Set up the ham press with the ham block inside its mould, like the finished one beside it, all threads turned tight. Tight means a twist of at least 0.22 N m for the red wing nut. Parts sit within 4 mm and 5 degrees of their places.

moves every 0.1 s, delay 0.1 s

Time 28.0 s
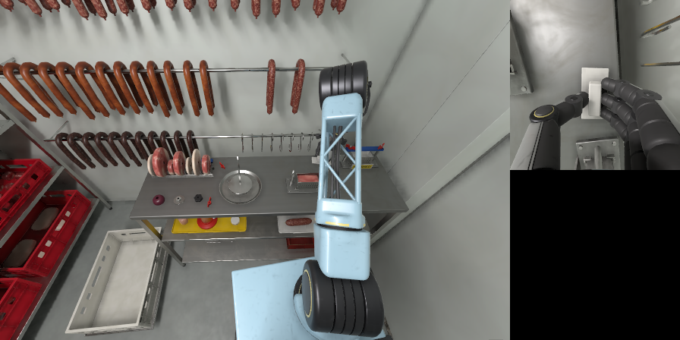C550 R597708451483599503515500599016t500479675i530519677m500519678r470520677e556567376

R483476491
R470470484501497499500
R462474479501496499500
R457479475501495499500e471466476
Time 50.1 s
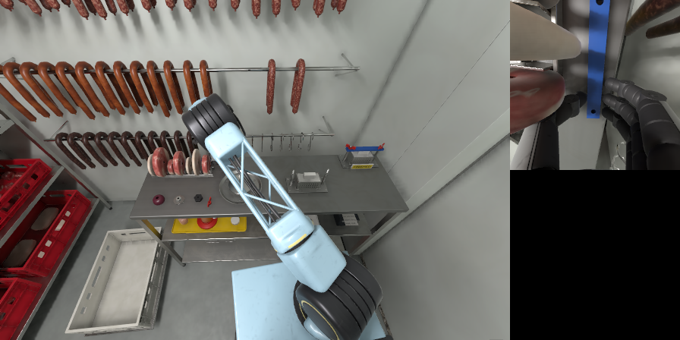C550 R441711452497600500490500599024t500475676i530523678m500523678r470523678e470581357

Rt500499500i500501500m500496500r500495500
Rt500501500i500499500m500499500r500499500
Rt500510496i500494498m500496498r500496498
Rt500520493i500489497m500492497r500492497
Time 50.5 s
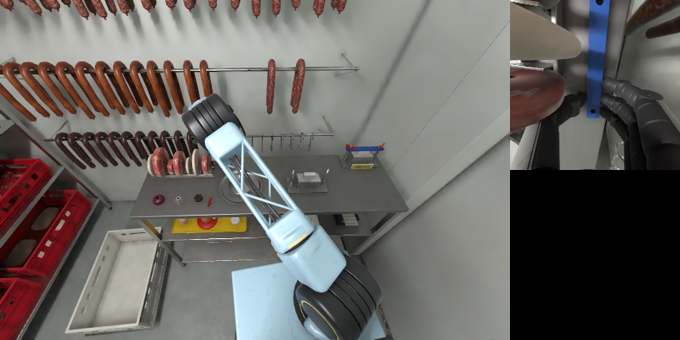C550 R441711452497600500490500599023t500474676i530521678m500521678r470520678e470581357

Rt500525489i500487495m500488495r500488495
Rm500488496
Ri500487496r500488496
Rt500523490
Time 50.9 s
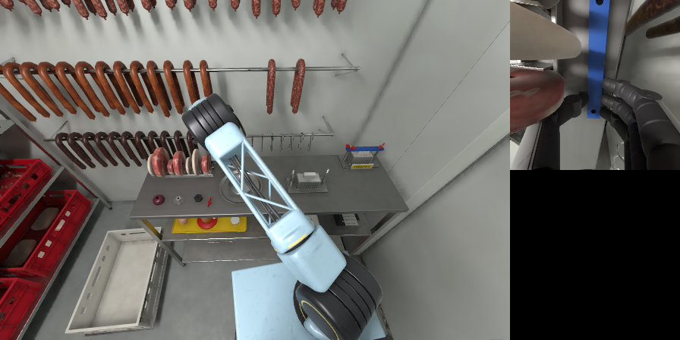C550 R441711452497600500490500599019t500477675i530520678m500520677r470520678e470581357

hold
hold
R500493500
R500486500
R501480500
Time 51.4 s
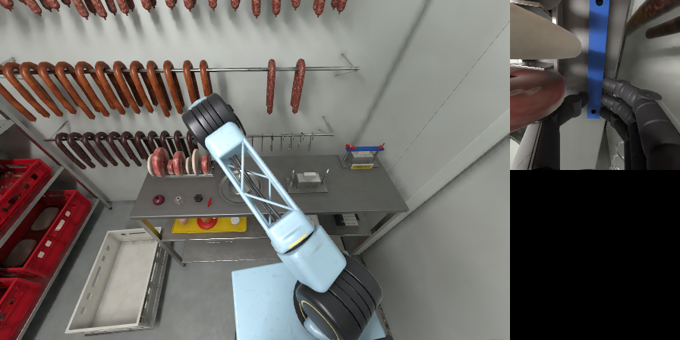C550 R441709452497600500490500599017t500479675i530519678m500519677r470519678e470580357

R504480500t500515494i500491497m500492498r500491498
R513484502t500505499i500497499r500496499
R520491502500501500500t500487507i500509504m500505503r500507504
R516497501m500504502r500510504
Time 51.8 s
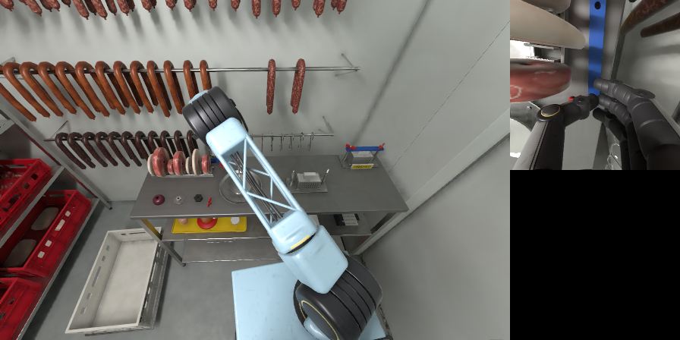C550 R444702452497600500490500599000t500494669i530506674m500513676r470507674e472576356

Rr500508503
hold
Rt500497501
hold
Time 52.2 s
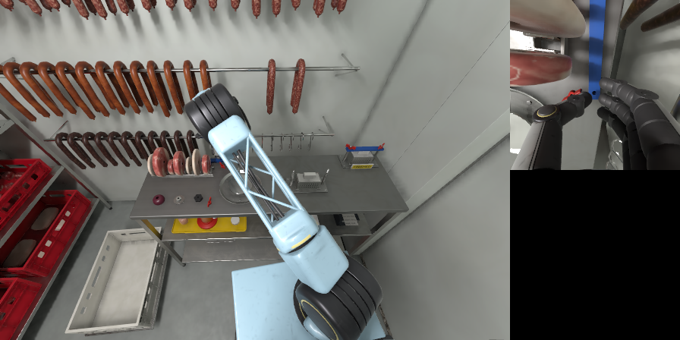C550 R446702452497600500491500600011t500482675i530516678m500517678r470516678e474574356

R497500499t500495500i500504500m500504500r500504500
R490500498t500492500i500508500m500507500r500508500
R486501498500499500500t500490500i500511500m500510500r500510500
R486503498500498499500t500491500i500509500m500509500r500509500
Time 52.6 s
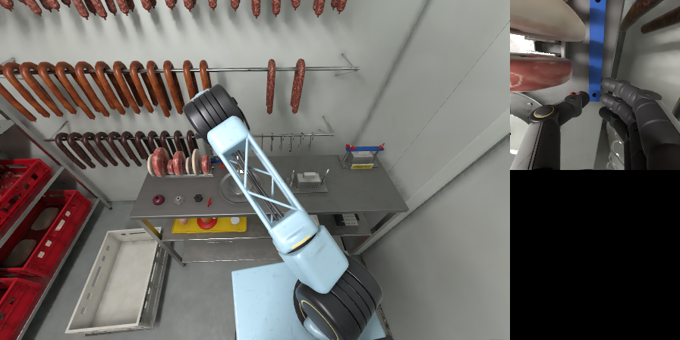C550 R443702452497600500490500600024t500475675i530523678m500523678r470523678e472575356

R490506499500498499500
R495509499
R499512500
R501514500
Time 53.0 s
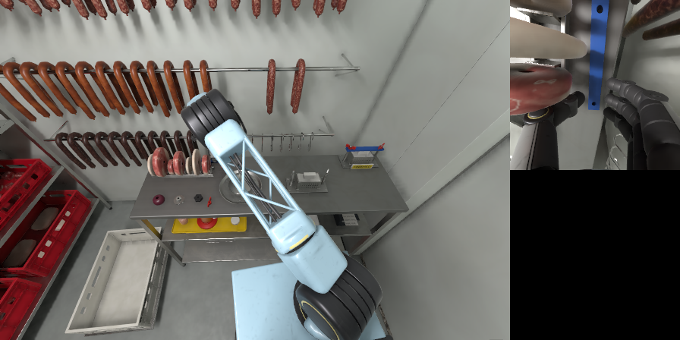C550 R441705452498600500489500599035t500470675i530528678m500529678r470528678e471577356

R501513500
R500512500
R500510500
R500509500
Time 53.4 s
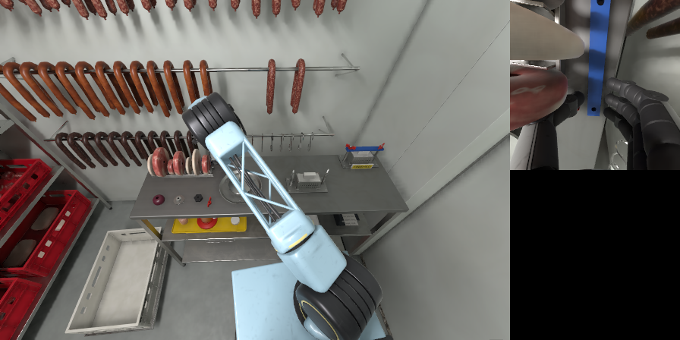C550 R441710452498600500489500599036t500469675i530528678m500529678r470528678e470580357

R500506500
hold
Rt500500501r500501501
Rm500500501
Rt500501500i500499500
Rt500505499i500497500m500497500r500498500
Rt500510497i500494499m500494499r500495499
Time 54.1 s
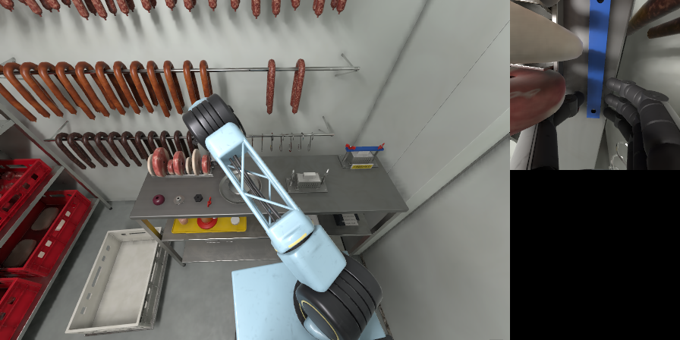C550 R441711452498600500489500599035t500470676i530528678m500528678r470528678e470581358

Rt500516495i500491498m500491498r500492498
Rt500514496i500492498m500492498r500492498
Rt500510497i500493498m500493499r500493499
Rt500510497i500493498r500492499
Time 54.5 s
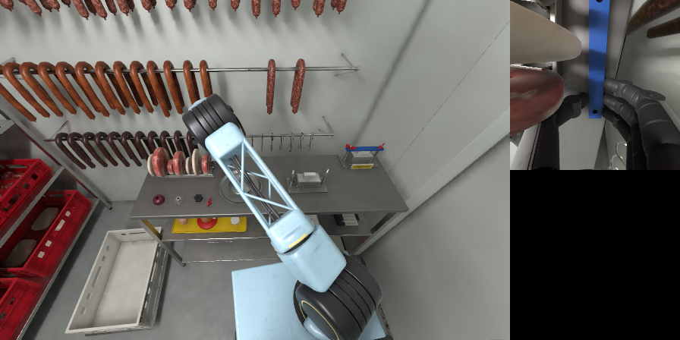C550 R441711452498600501489499599021t500479673i530523677m500523677r470524677e470581358

Ri500492498m500493499
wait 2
R500500499499500499500t500511496r500492498
R500497499499500497500
R500492500500500495500
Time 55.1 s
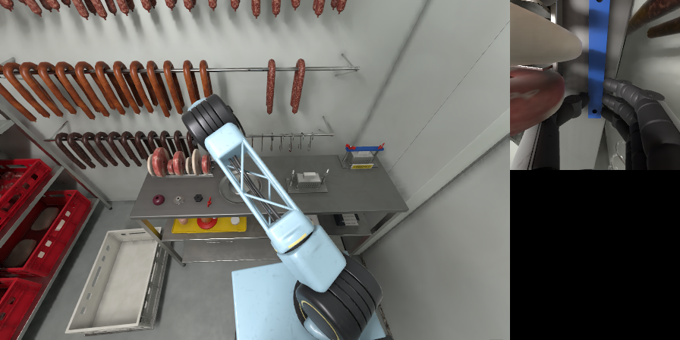C550 R441711452499600500488500599020t500478674i530522677m500522677r470522677e470581357

R502488501501500493500
R504486503501500492500
R506488503501500492500
R513492503501500494500
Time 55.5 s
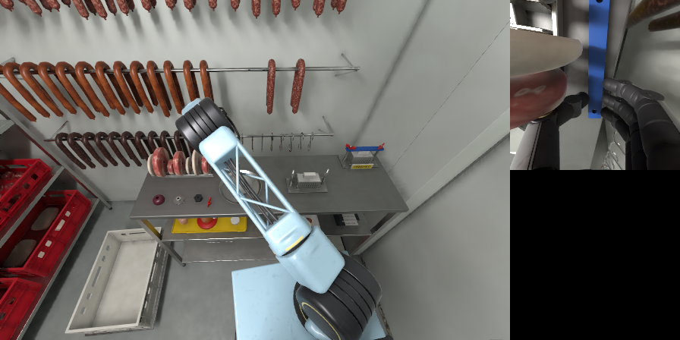C550 R442707453509600501488500599020t500478674i530521677m500522677r470522677e466582355

R520496503
R527498503
R531500502500501500500t500508498i500495499m500495499r500495499
R534501500500503500500t500505499i500496500m500496499r500496500e510489502
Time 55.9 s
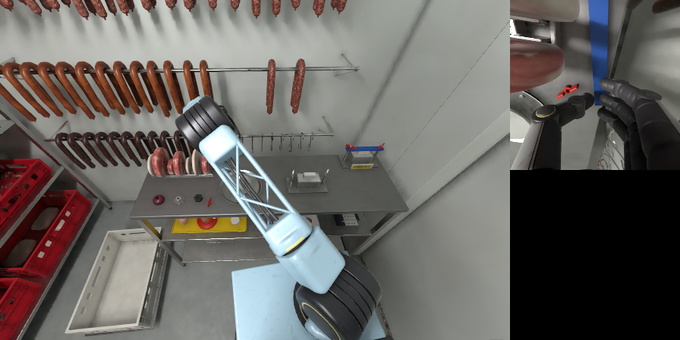C550 R450705454513599502488500599006t500488670i530515675m500517676r470516675e467581354

R535503498499504501500t500491506i500503503m500502502r500503503e511490503
R524502498499503502500t500490505i500505502m500504502r500505502
R511501499t500498502i500501501m500500501r500501501
Rt500497502i500500501m500500501r500500501
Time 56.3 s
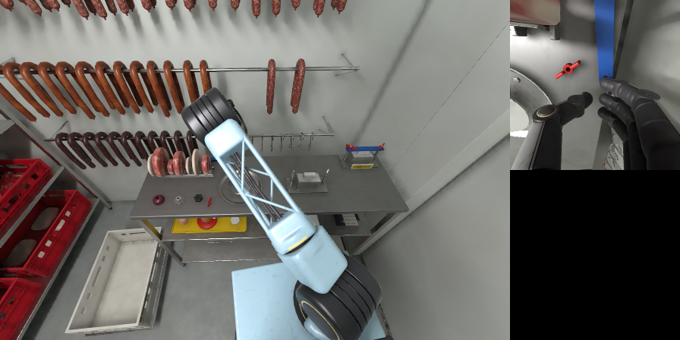C550 R461706453511599501493500600012t500483674i530517677m500518677r470518677e471576356

Rt500501500i500499500m500499500r500499500
Rt500506498i500496499m500497499r500496499
Rt500497501i500501500m500501500r500501500
R498500501500500502500t500493502i500506501m500505501r500505501
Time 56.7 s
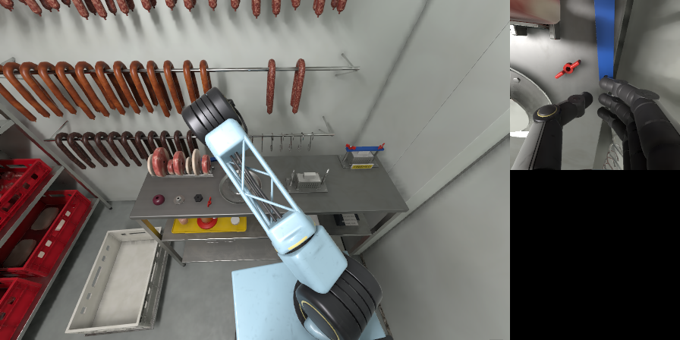C550 R462706453511599501493500600007t500485674i530515677m500516677r470515677e472576356

R494500502501500504500t500488502i500510501m500509501r500509501
R492500503501500505500t500488500i500511500m500511500r500511500
R490500503501500506500t500490500i500509500m500509500r500509500
R490500504501500506500t500493500
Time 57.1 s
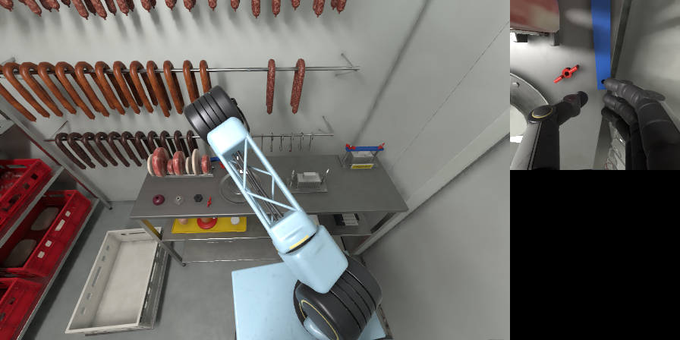C550 R458706454505600502493499600031t500472676i530527678m500527678r470527678e474575357

R491500504501500506500
R491500504501500506500
R490500504501499506500
R493502503501500505500
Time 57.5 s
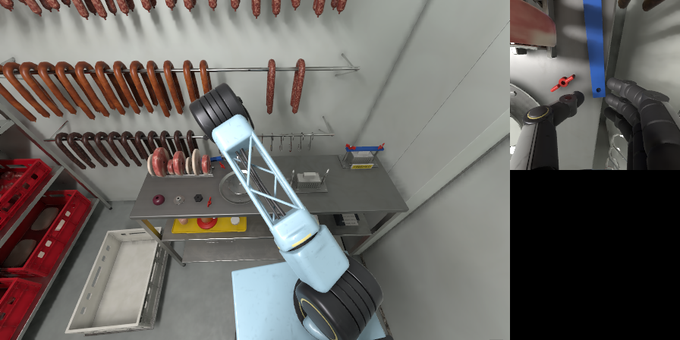C550 R454707456497600503492497600037t500468676i530529678m500529678r470529678e477574359

R497505503
R499508502
R499509502
R500507501
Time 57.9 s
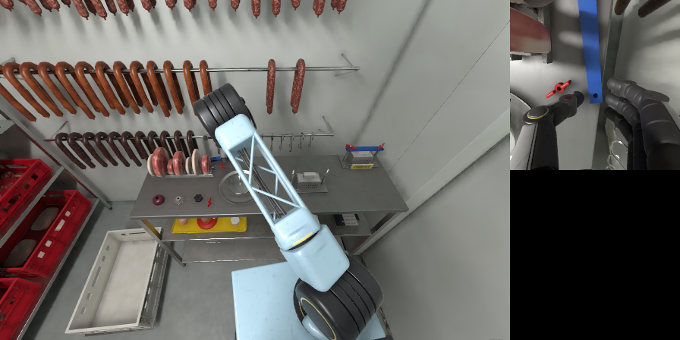C550 R453709457495600503493496600037t500468676i530529678m500529678r470529678e478575360

R500505500
R500504500
hold
hold
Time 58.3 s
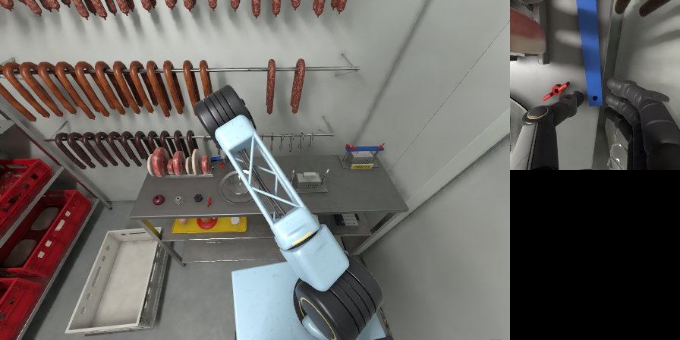C550 R453711457495600503493496600037t500468676i530529678m500529678r470529678e477577361

Rt500502500i500498500m500498500r500498500
Rt500505500i500494500m500494500r500494500
Rt500509500i500495500m500495500r500495500
Rt500505500i500495500m500495500r500495500
Rt500505500i500495500m500495500r500495500
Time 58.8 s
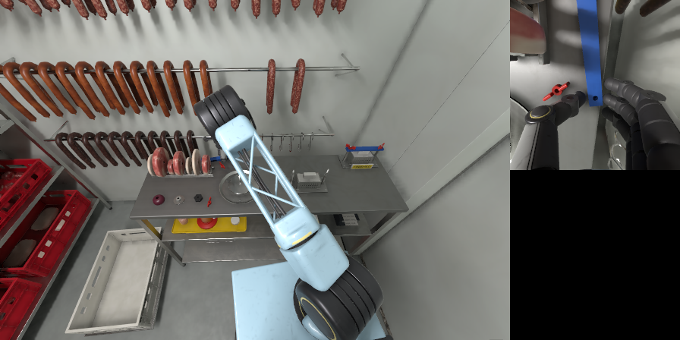C550 R453711457495600503493496600028t500473676i530524678m500525678r470524678e477577361

Rt500502500i500499500m500499500r500499500
Rt500504499i500499499m500498499r500499499
Rt500508498i500497499m500496499r500497499
Rt500512496i500494498m500493498r500494498
hold
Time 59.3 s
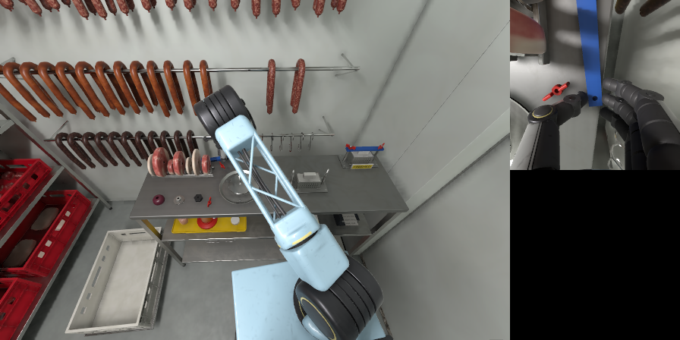C550 R453711457495600503493496600022t500477675i530521677m500522678r470521677e477577361

Rt500510496i500495499m500491497r500496499
hold
Rt500510497m500490497
hold
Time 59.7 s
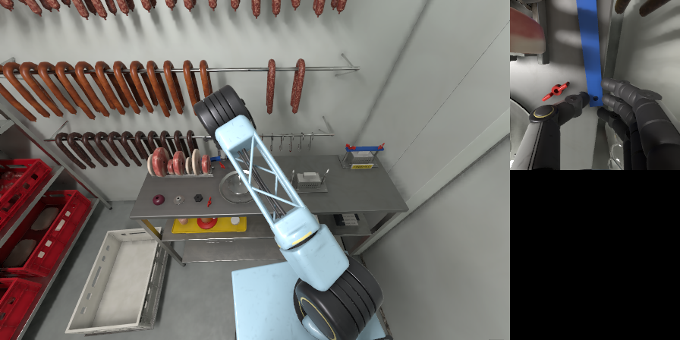C550 R453711457495600504493496600020t500479675i530518677m500523678r470515676e477577361

hold
R503500498
R507500497500502500500
R512500494500504500500
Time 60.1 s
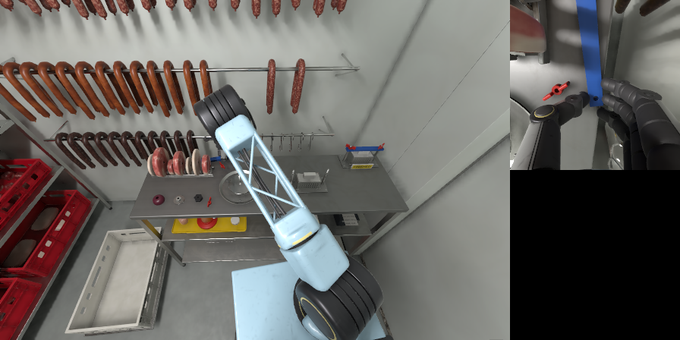C550 R454711457495600504493496600020t500479675i530518677m500523678r470515676e478577360

R515500493500506500500
R519500492500507500500
R523500492500508500500
R526501492500508500500t500509497
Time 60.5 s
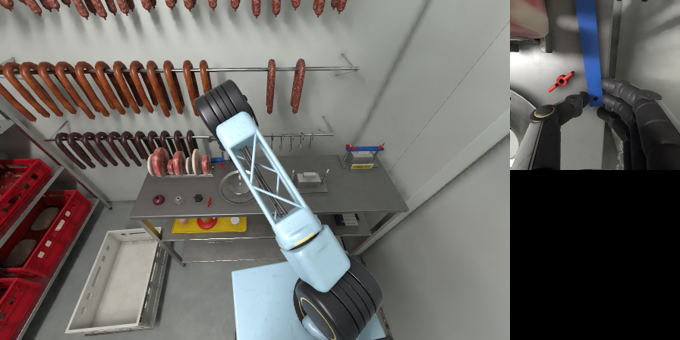C550 R461711453495600505503496600020t500479675i530518677m500523678r470515676e480572359

R527500493500507500500
R528500494499506500500t500508497
R529500496499505500500i500497499e507494501
R527500497e507495501
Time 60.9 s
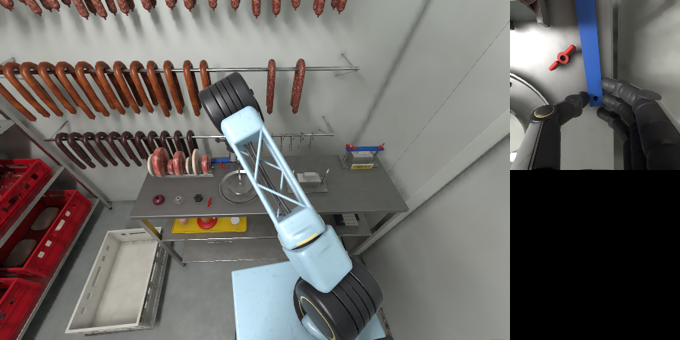C550 R471711451495600505511496599020t500479675i530518677m500523678r470515676e483568359

R524500498500502499500e508495502
R520500499e509496503
R516501500e507497502
R509501500500501500500e503499501
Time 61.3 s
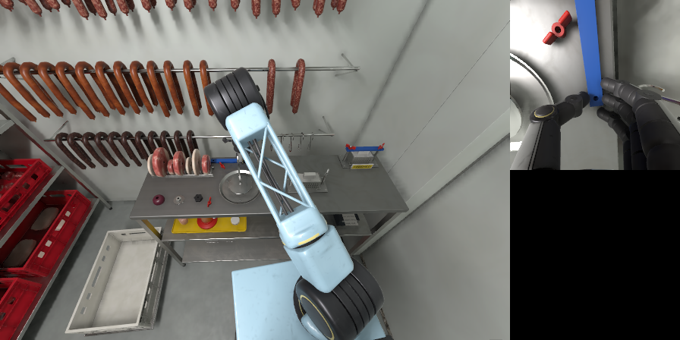C550 R480711450495600505514496599020t500479675i530518677m500523678r470515676e486566359

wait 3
Rt500504499i500498500m500495499
Rt500501500i500500501m500499500
Rt500499500i500501500m500501500r500501500
hold
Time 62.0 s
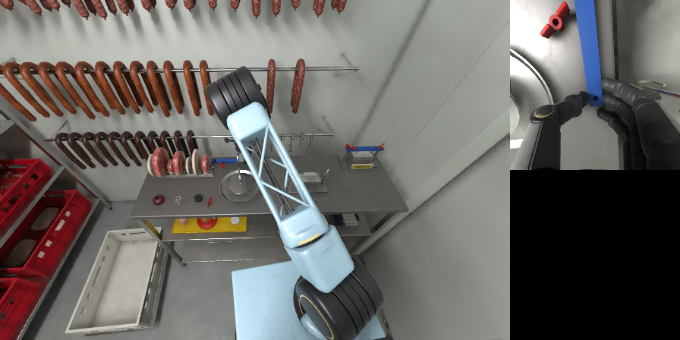C550 R482711450495600505515496599023t500478676i530519677m500524679r470515676e487566360

Rt500499499i500501499m500501499r500502500
Rt500499500i500502500m500501500r500502500
Rt500494500i500506500m500505500r500506500
Rt500489501i500511501m500509500r500511502
R500500500t500487501m500507500r500511502
Rt500488501m500502500
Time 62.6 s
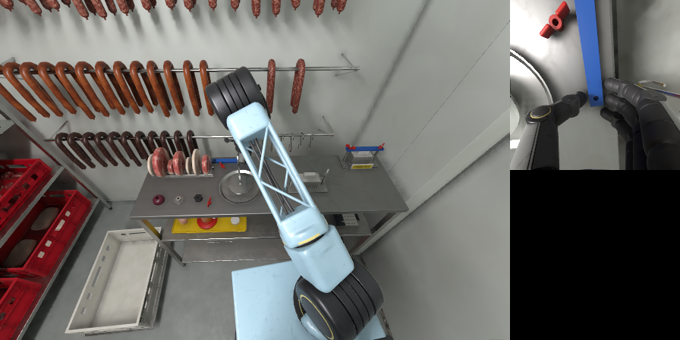C550 R482711451495600505515496599035t500472675i530527678m500531678r470524677e487566360

Rt500491500m500499500r500504500
Rt500493500r500503500
R500500500500499500500t500496500m500499500
R500499500500498499500t500498501
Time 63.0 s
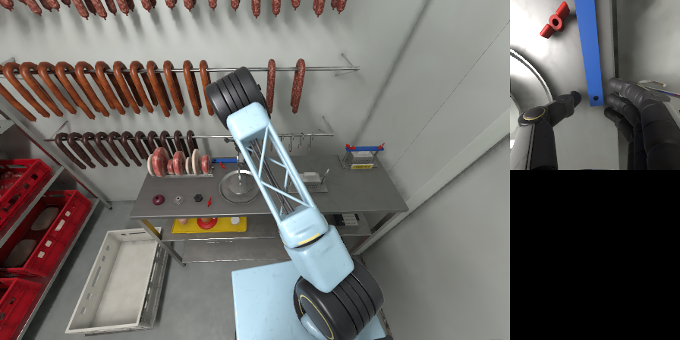C550 R482711450495600505515496599045t500463675i530530678m500531678r470530678e487566360

R500498501499495498500t500500501
R500496501499492498500t500503500
R497495502499491497500t500505500
R493495501499491497500t500505500
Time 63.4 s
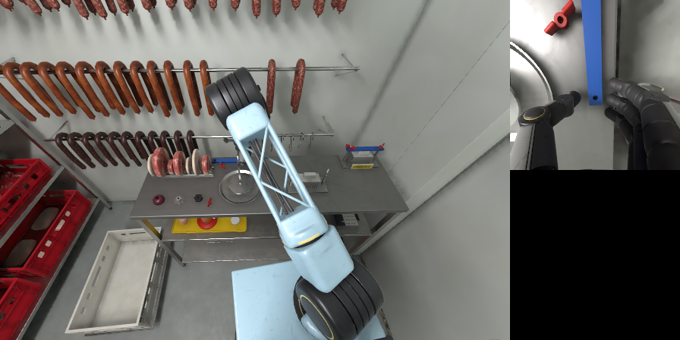C550 R482710451497600503506497600044t500463676i530530678m500531678r470530678e487566360

R482496501499493497500
R471498500499496499500
R464500499
R461501499
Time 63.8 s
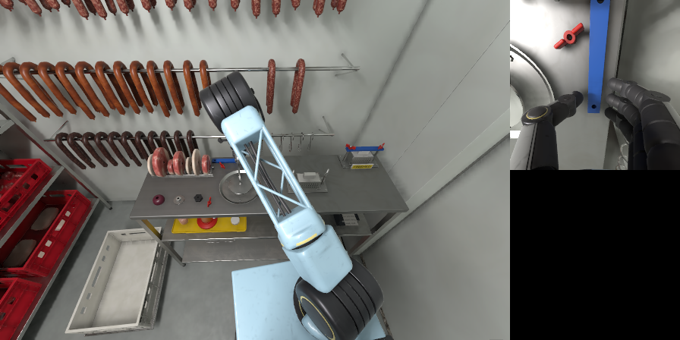C550 R473708451500600502498498600040t500467676i530530678m500531678r470530678e483568359

R467504499t500504500i500497500m500496500r500497500
R476506499t500503499i500499500m500499500r500499500
R487506500t500507498i500497499m500496499r500497499
R495504500t500502500i500498500m500498500r500498500
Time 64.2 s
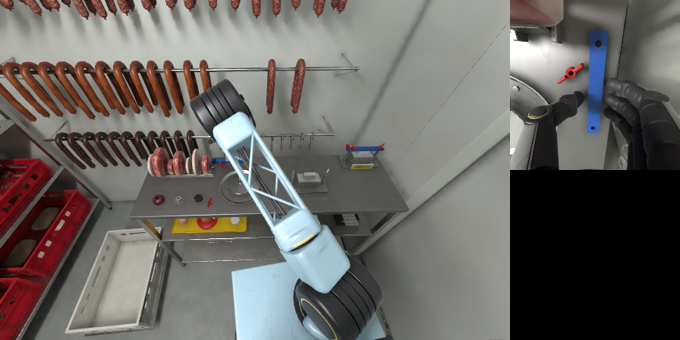C550 R461710451500600502498498600034t500471675i530528678m500529678r470529678e477573357

R499503500t500503500m500498500r500499500
Rt500507498i500496499m500496499r500497499
Rt500499500i500501500m500501500r500501500
Rt500497501i500501500m500501500r500500501
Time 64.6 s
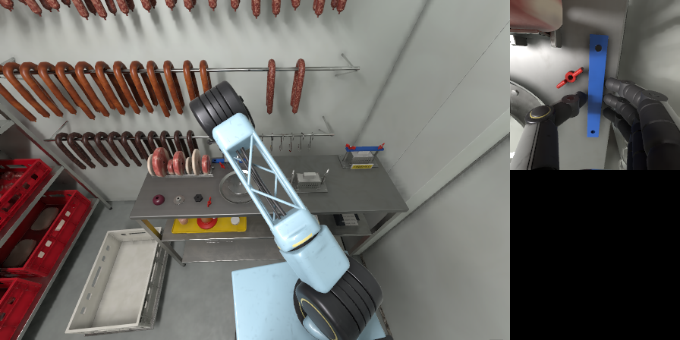C550 R460711451500600502498498600027t500475674i530526677m500525677r470527677e476573358

Ri500501501
Rt500499502m500499501
Rt500503501i500496500m500495500r500496500
Ri500492500m500492500r500493500
Rt500505500i500495500m500495500r500494500
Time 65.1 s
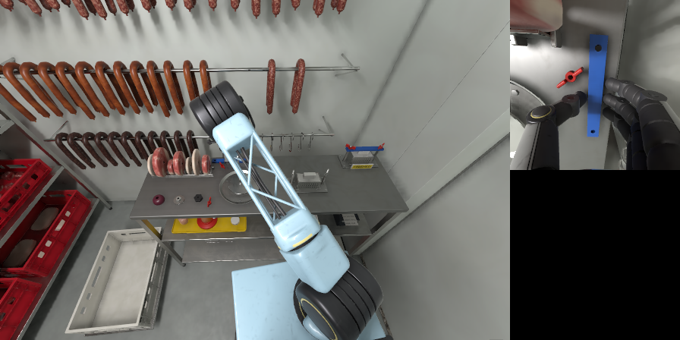C550 R460711451500600502498498600025t500474676i530524678m500523678r470524678e477573358

Rt500505500i500495500m500495500r500495500
Rt500501500i500495500m500501500r500495500
Rt500504498i500498499m500498499r500498499
Rt500509496i500497498m500495498r500496498
Rt500515494i500494497m500492497r500494497
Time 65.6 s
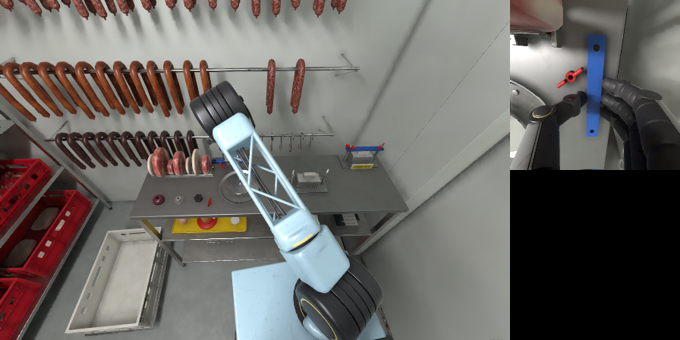C550 R460711451500600502498498600022t500475676i530520678m500521678r470521678e477573358

Rt500515495m500493498
hold
Rr500494498
Ri500493498m500493498
Rr500493498
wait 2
R500498500
R500494500
R501488500
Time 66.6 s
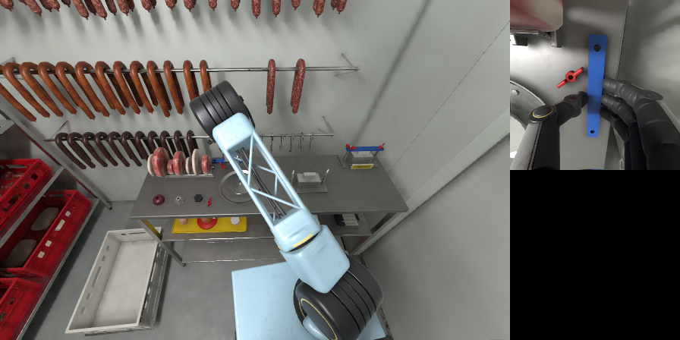C550 R461711451500600502498498600020t500477675i530520678m500520678r470520678e477573358

R503483500
R506482500
R508484500
R506490500e500495497
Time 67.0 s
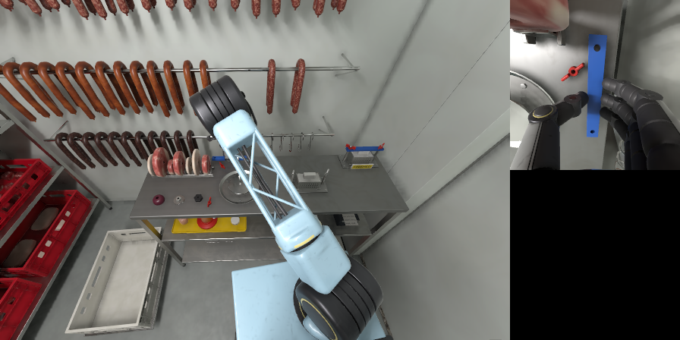C550 R462705451500600502498498600020t500477675i530520678m500520678r470521678e478569356

hold
hold
hold
hold
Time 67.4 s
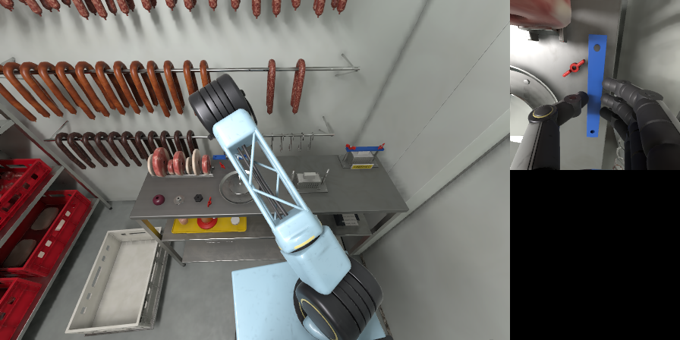C550 R463703451500600502498498600020t500477675i530520678m500520678r470521678e478568355

R516495494
R532491489
R547486485
R551485483
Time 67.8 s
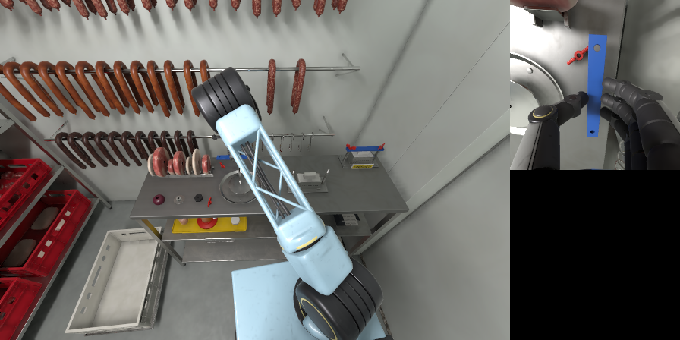C550 R471701448500600502498498600020t500477675i530520678m500520678r470521678e480564354

R553486482
R554485481
R555485481
R554485481e524477491
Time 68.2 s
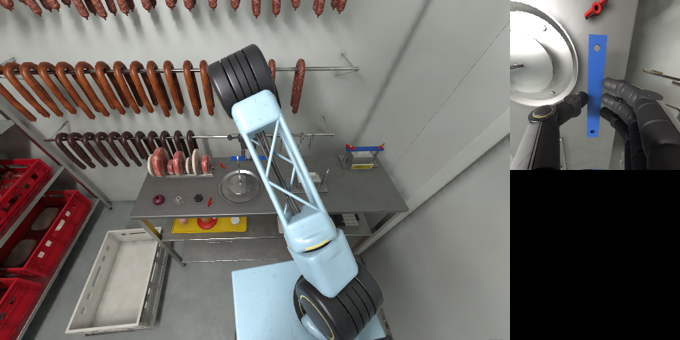C550 R495694440499600503498497600020t500477675i530520678m500520678r470521678e494549350

R553486481
R553486481
R554485482499499499500
R554485482
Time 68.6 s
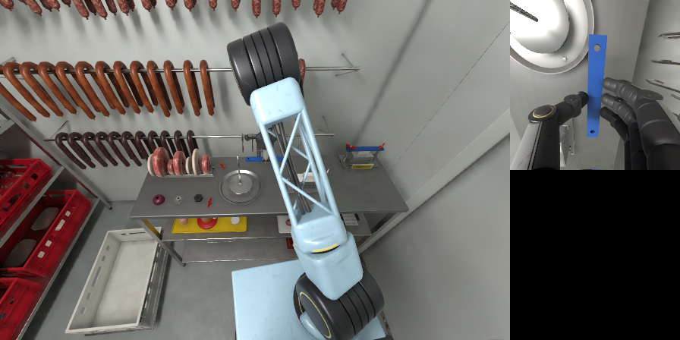C550 R517688432500600502498498600020t500477675i530520678m500520678r470521678e505540347

R553485482
R554485481
R554485481e526484490
R553485482e525486490
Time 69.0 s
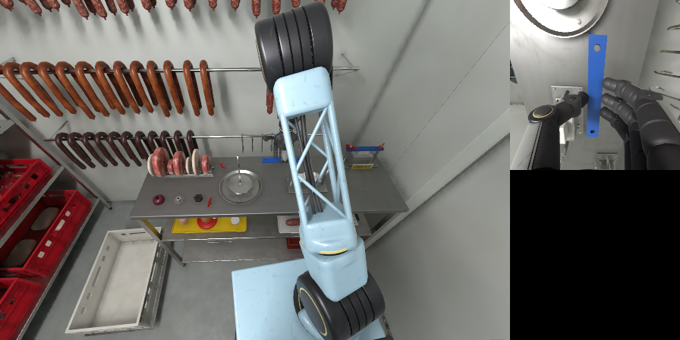C550 R536683425500600502497498600020t500477675i530520678m500520678r470521678e514534344

R552486482e524487491
R552486483e524488491
R545488484e521491492
R534491488e516494494
